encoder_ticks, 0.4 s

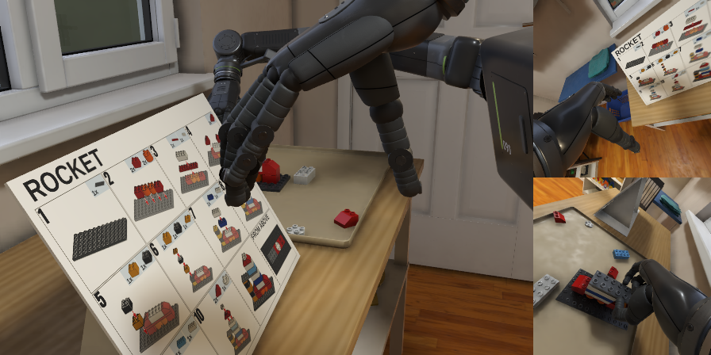R joints 113 48 -107 50 139 -86 -77, 590 -355 96, -14 3 -99, 20 98 0, 16, tips 17 25 106, 17 68 108, 7 45 63, -10 43 56, -22 42 51. L joints 122 90 -64 115 93 -97 26, 398 423 279, 0 0 -100, -100 0 0, 96, tips 15 12 123, 21 -106 124, 4 -106 125, -13 -107 122, -28 -104 102. Torso joints 140. Base. Camera 401 788 406, 10 -94 -32, -99 -10 -3
3339,2592,827,2618,3635,1065,1170,16,17,25,106,17,68,108,7,45,63,-10,43,56,-22,42,51,3436,3068,1317,3362,3107,948,2344,96,15,12,123,21,-106,124,4,-106,125,-13,-107,122,-28,-104,102,140,0,0,2048

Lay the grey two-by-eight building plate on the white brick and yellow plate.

3330,2592,828,2617,3632,1070,1166,0,17,29,105,18,61,106,7,45,63,-10,43,56,-22,42,51,3436,3067,1317,3361,3106,947,2344,96,15,12,123,21,-106,124,4,-106,125,-13,-107,122,-28,-104,102,139,0,0,2048
